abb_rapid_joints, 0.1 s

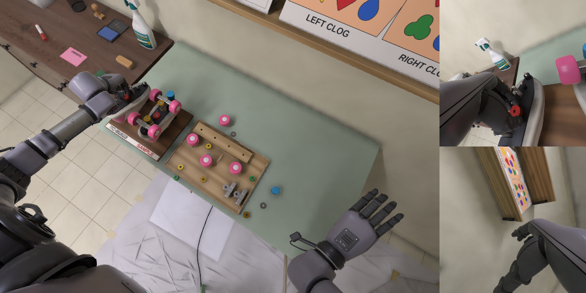R joints -26 0 136 123 21 -151, 444 -255 299, 75 -49 -44, 58 16 80, 96, tips 15 -12 123, 26 105 124, 5 106 125, -16 106 122, -40 102 103. L joints -14 53 91 27 -48 45, 422 617 141, 0 0 -100, -85 -53 0, 19, tips 15 -25 125, 21 -59 126, 5 -59 125, -11 -41 59, -27 -38 54. Torso joints 602. Base. Head 33 69. Camera 207 30 869, 30 20 -93, 54 -84 0
T_ROB_R: MoveAbsJ [-26.4,0.4,136.0,123.5,20.9,-151.0], vmax, fine, tool0;
T_ROB_R: g_MoveTo 96.0;
T_ROB_R: Set_thumb [15.0,-12.0,123.1];
T_ROB_R: Set_index [25.9,105.4,124.4];
T_ROB_R: Set_middle [5.0,106.2,125.3];
T_ROB_R: Set_ring [-16.1,106.2,121.7];
T_ROB_R: Set_little [-39.7,102.0,103.2];
T_ROB_L: MoveAbsJ [-13.6,53.1,90.9,26.6,-47.5,45.5], vmax, fine, tool0;
T_ROB_L: g_MoveTo 18.8;
T_ROB_L: Set_thumb [14.5,-25.5,124.5];
T_ROB_L: Set_index [21.5,-59.2,126.3];
T_ROB_L: Set_middle [5.0,-59.4,124.9];
T_ROB_L: Set_ring [-11.5,-40.5,59.5];
T_ROB_L: Set_little [-27.1,-37.5,54.1];
Set_torso [601.5];
Set_base [0.0,0.0,0.0];
Set_head [32.9,68.8];

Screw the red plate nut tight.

T_ROB_R: MoveAbsJ [-26.5,0.4,136.0,123.4,20.9,-151.0], vmax, fine, tool0;
T_ROB_R: Set_ring [-16.1,106.2,121.8];
T_ROB_L: MoveAbsJ [-13.9,53.3,91.0,27.0,-46.9,45.3], vmax, fine, tool0;
T_ROB_L: g_MoveTo 4.1;
T_ROB_L: Set_thumb [16.5,-40.5,121.0];
T_ROB_L: Set_index [20.5,-49.3,123.3];
T_ROB_L: Set_middle [5.0,-54.4,122.9];
T_ROB_L: Set_ring [-11.5,-41.5,57.1];
T_ROB_L: Set_little [-27.1,-38.6,52.1];
Set_head [32.8,68.8];
